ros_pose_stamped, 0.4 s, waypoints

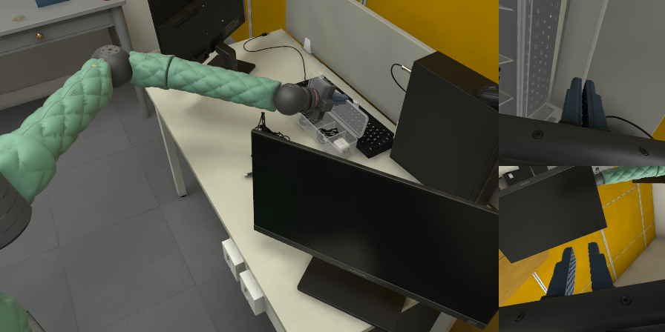R 558 47 245, 9 100 3, -99 9 11, 17. L 639 1011 138, 63 68 -38, 26 28 93, 3. Camera 742 -66 951, -25 65 -72, 95 31 -5
right_pose: {position: {x: 0.5584, y: 0.0469, z: 0.2453}, orientation: {x: -0.440, y: 0.540, z: 0.513, w: 0.502}}
right_gripper: {position: 0.0174}
left_pose: {position: {x: 0.6386, y: 1.0109, z: 0.1381}, orientation: {x: 0.300, y: 0.774, z: 0.519, w: 0.202}}
left_gripper: {position: 0.0034}

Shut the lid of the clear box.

right_pose: {position: {x: 0.5584, y: 0.0472, z: 0.2452}, orientation: {x: -0.440, y: 0.541, z: 0.513, w: 0.501}}
left_pose: {position: {x: 0.6257, y: 0.9961, z: 0.1379}, orientation: {x: 0.300, y: 0.774, z: 0.519, w: 0.202}}
left_gripper: {position: 0.0061}
